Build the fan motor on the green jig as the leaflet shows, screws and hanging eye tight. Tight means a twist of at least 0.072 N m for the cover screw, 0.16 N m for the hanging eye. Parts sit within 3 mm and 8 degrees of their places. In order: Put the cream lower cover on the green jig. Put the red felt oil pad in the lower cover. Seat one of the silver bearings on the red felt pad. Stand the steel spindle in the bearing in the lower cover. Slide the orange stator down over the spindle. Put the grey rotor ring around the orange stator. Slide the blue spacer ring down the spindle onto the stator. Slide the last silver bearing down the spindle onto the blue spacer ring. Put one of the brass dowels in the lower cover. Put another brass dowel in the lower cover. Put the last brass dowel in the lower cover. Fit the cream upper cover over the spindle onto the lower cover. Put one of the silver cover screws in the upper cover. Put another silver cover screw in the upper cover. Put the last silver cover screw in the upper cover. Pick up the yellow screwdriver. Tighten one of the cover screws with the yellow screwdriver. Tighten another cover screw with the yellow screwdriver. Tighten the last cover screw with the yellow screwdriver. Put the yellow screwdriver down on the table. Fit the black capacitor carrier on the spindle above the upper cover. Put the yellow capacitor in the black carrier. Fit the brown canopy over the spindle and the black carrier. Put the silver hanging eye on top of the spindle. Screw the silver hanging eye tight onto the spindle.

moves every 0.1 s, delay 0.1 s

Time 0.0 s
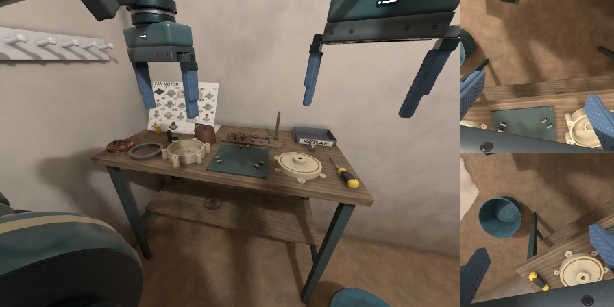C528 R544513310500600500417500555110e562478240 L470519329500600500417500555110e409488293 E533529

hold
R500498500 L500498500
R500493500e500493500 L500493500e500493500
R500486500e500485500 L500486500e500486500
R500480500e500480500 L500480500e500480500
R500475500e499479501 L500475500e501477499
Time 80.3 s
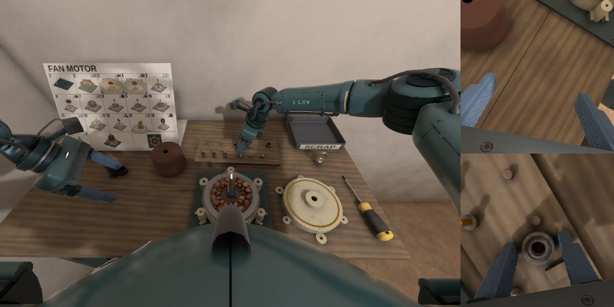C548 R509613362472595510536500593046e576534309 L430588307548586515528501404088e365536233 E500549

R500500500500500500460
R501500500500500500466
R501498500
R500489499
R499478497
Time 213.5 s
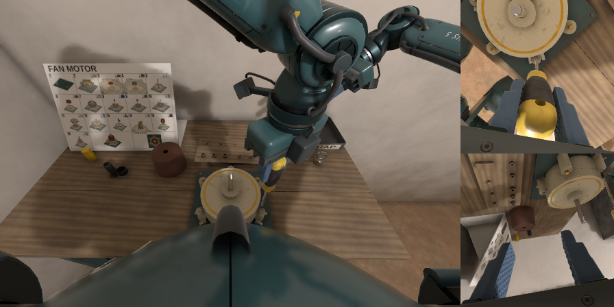C548 R548555347427566480526500404052e613525287 L520566295498600503580500560032e458472279 E500549

L500505497500464500500e506499495
L500508500500491500500
L499507502500523500500
L499503504500548500500
L499502505500559500500
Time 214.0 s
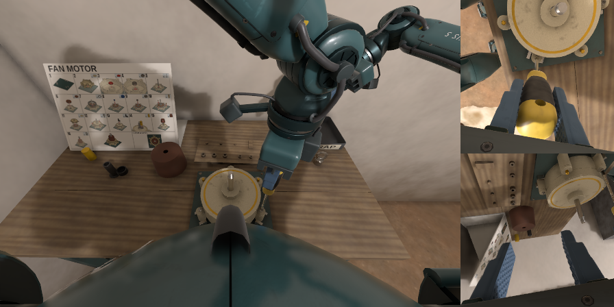C548 R548555347427566480526500404052e613525287 L520568294497600502558500581032e458473280 E500549

L500502506500562500500
L500502506500562500500
L501502506501563500500
L501503506501562500500
L502503505502562500500
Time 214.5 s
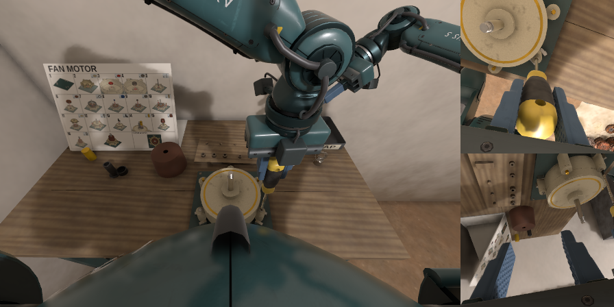C548 R548555347427566480526500404052e613525287 L521568295500600501600500494032e452481291 E500549

L502503505502562500500e496519515
L503503504503563500500e498518513
L503503503503563499500e498518512
L502504503503563499500
L502504503502562499500
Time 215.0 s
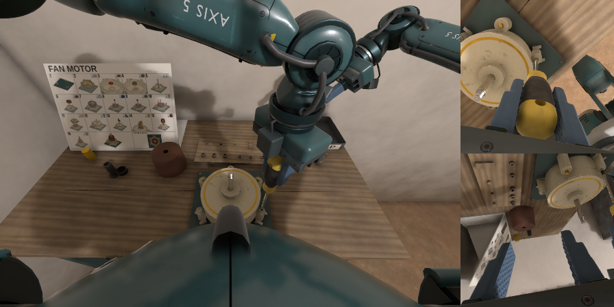C548 R548555347427566480526500404052e613525288 L523567295501600498538498407032e449493300 E500549

L502504502502562498500
L501504501503562498500e500515508
L501504500503562498500e500513506
L500504500502562498500e500514506
L500505500501562498500e500516506
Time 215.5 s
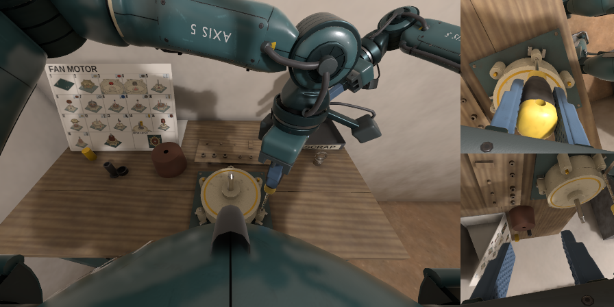C548 R548555347427566480526500404052e613525288 L524567294500600496433497425032e449503305 E500549

L499505500501562497500e499515506
L498505499501563497500e498516506
L497505499500563498500e498514505
L497505500500558498500
L498505501500538499500
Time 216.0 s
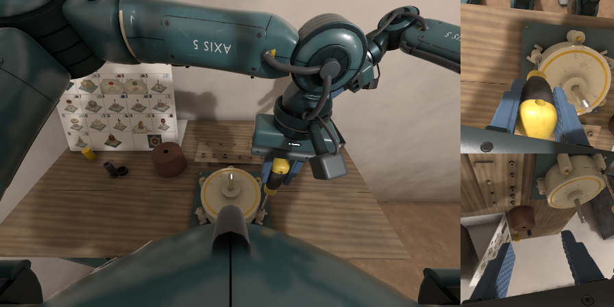C548 R548555347427566480526500404052e613525287 L523567292497600498407498537032e449511308 E500549

L499505501
L500505501500503500500
hold
hold
L500500501501495500500
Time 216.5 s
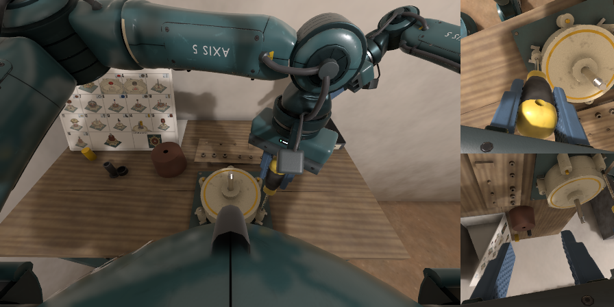C548 R548555347427566480526500404052e613525287 L523567292497600498418499558032e449512308 E500549

L501495501501487500500
L502494501501468500500
L503496502502450500500
L503499503501442500500
L503500503501440500500e499484494
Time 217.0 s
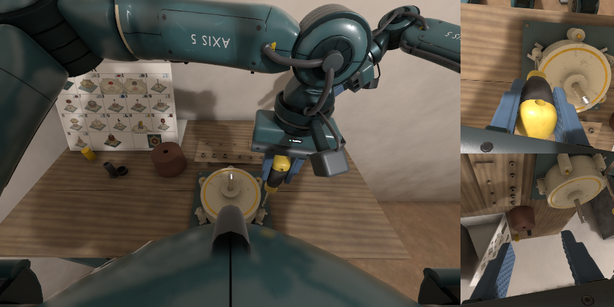C548 R548555347427566480526500404052e613525287 L523566293499600498400499507032e449509307 E500549

L503499504501440500500
L502499504501440500500
L500500504501439500500
L499500504501439501500
L499499503501439501500e501479489
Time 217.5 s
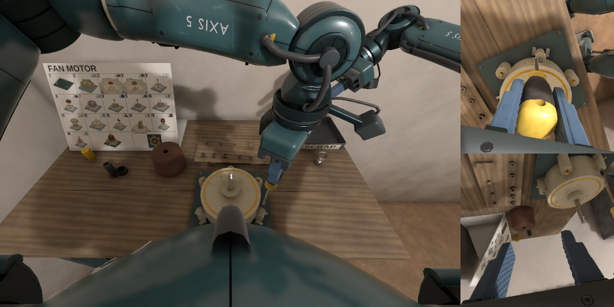C548 R548555347427566480526500404052e613524287 L524566295501600499458500409032e448499303 E500549

L499499503502439500500
L497499503502440500500
L496499502501440500500
L496499501500440500500
L497500500500439500500e506477483
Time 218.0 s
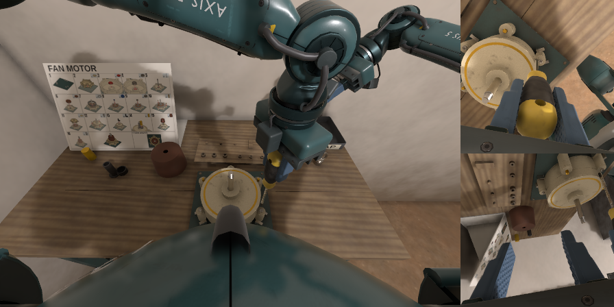C548 R548555347427566480526500404052e613524287 L522565297501600502562501422032e449488297 E500549

L497500499501440501500
L497499498501440501500
L497499497501440500500
L497499497500440500500
L498499496500440500500
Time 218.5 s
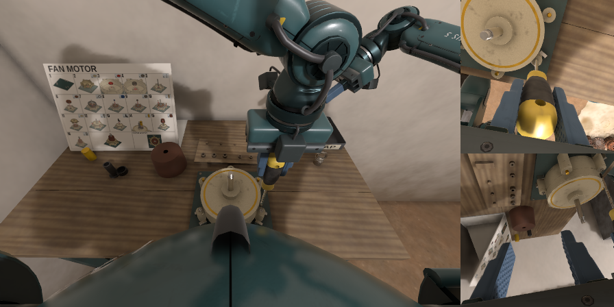C548 R548556347427566480526500404052e613525287 L520566296499600503598501520032e453477286 E500549

L500499496500439500500
L501499495500440501500
L501500495500444501500
L501505497501465500500
L500509500500490500500
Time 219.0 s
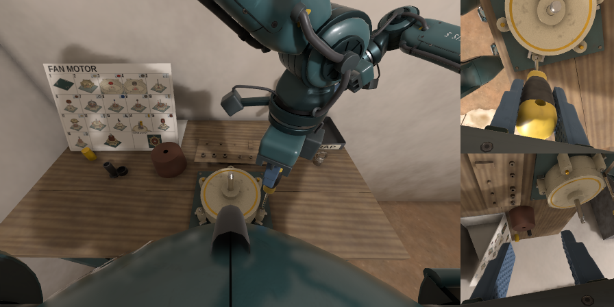C548 R548555347427566480526500404052e613525287 L520566294496600501543500590032e460471276 E500549

L499507502500522500500
L499503504500547500500
L499502505500560499500
L499502506499563500500
L500502506500562500500e487518523
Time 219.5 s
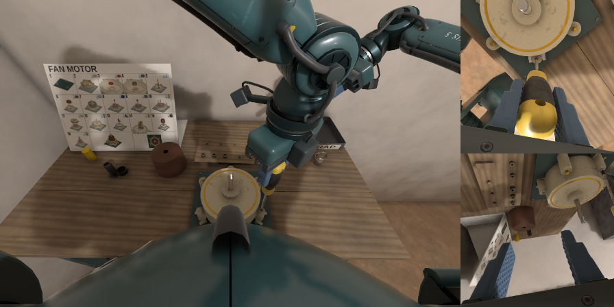C548 R548555347427566480526500404052e613525287 L520568295498600502587501549032e457474282 E500549

L501502506501562500500e490518520
L501502505502563500500
L502503505502563500500
L502503505502562500500
L503503505502562500500
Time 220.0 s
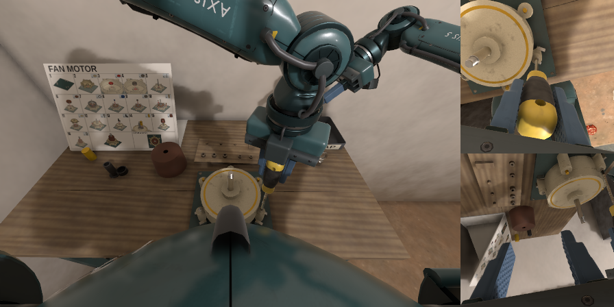C548 R548555347427566480526500404052e613525287 L522568296501600499575499434032e450488297 E500549

L503503504502562499500e498518513
L502503503503563499500
L502504502503563498500
L502504502503562498500
L502504501502562498500
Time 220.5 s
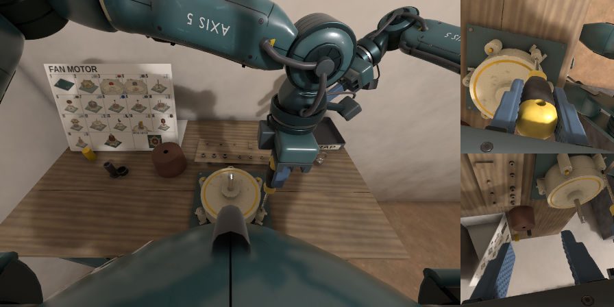C548 R548556347427566480526500404052e613525288 L524568295501600497483497401032e449497302 E500549

L501504500502563498500e501516507
L500504500502562497500e500515506
L499504500501562497500e499515506
L499505500501563497500e499515506
L498505499501563498500e500514505
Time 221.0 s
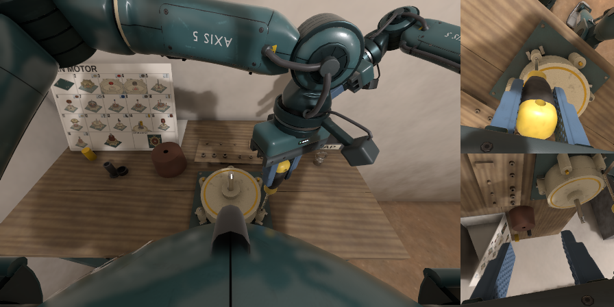C548 R548555347427566480526500404052e613525287 L524568293498600496404497472032e449505306 E500549

L497505499500563498500e499515505
L497505500500558498500
L498505501500537499500
L499505501500515499500
hold
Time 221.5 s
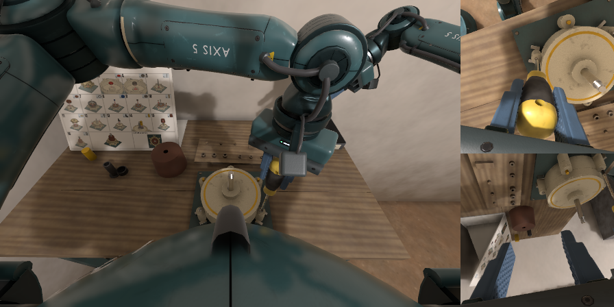C548 R548555347427566480526500404052e613525287 L522567292497600498418499557032e449511308 E500549

hold
L500500501500496500500
L501495501500487500500
L502494502501468500500
L504496502502451500500
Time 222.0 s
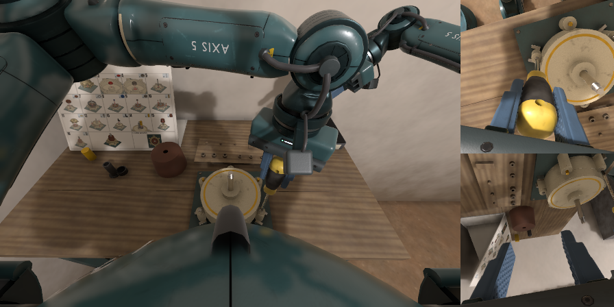C548 R548555347427566480526500404052e613525287 L523566292498600498407499538032e449510307 E500549

L504499503502442500500
L503500503501440500500e499483494
L502499504501439500500
L501499504501439500500
L501500504501440500500
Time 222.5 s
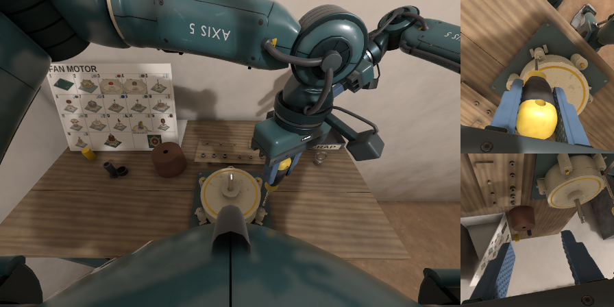C548 R548555347427566480526500404052e613525287 L524566294500600498417499445032e449503305 E500549

L500500504501439500500
L499499503501439500500e501479489
L498499503501440501500
L497499503501440501500
L497500502501440500500
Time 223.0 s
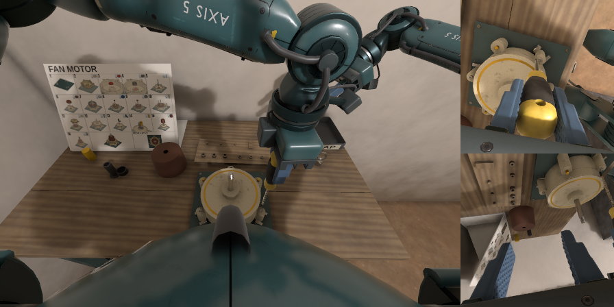C548 R548556347427566480526500404052e613525287 L523566296501600501523501403032e449492299 E500549

L496499501501440500500
L496499500501440500500e505477482
L496499499501440501500e508476479
L497499498501440501500e509478479
L497499497500439500500
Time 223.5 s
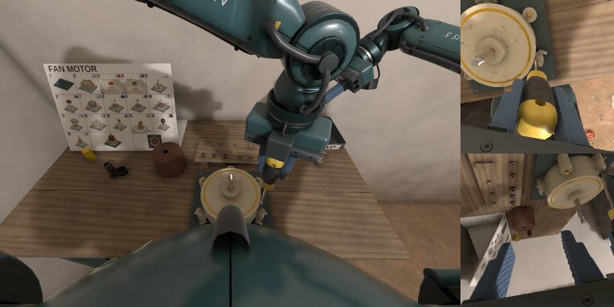C548 R548556347427566480526500404052e613525287 L521566296499600503597501476032e452480290 E500549

L498500497500440500500
L499500496500440500500
L500499496501440501500e516481472
L500499495501440501500e518483471
L501500495500444500500e517487474
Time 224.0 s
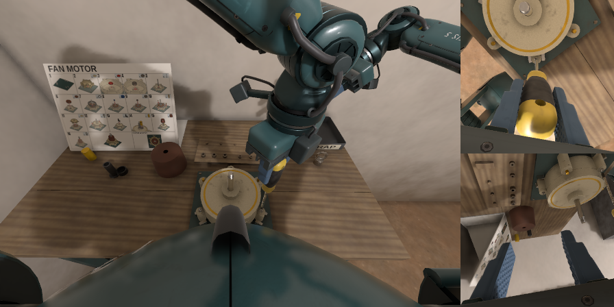C548 R548555347427566480526500404052e613525287 L520566294497600502565500576032e459471277 E500549

L501504497500464500500
L500508500500491500500
L499507502500523500500
L499503504499548500500
L499502505499559499500
